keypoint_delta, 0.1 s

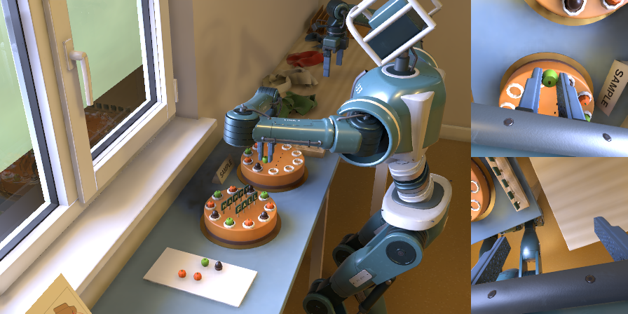R 339 766 1898, 0 100 0, 50 0 87, 110. L 87 930 1556, -1 100 0, -91 -1 41, 20. Base. Camera 1070, -1 51 86, 100 1 0

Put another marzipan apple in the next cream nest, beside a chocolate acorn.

R500500500 L523524531505500498497500502
